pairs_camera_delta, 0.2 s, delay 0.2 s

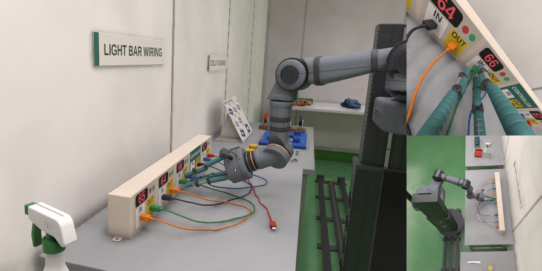R -41 144 1198, -89 31 32, -36 -93 -9, 24. Base. Camera 442, 4 -98 -21

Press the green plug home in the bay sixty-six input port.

position x=+0 y=+0 z=+0 grip=-24 | base forward=+0 left=+0 turn_left=+0.0
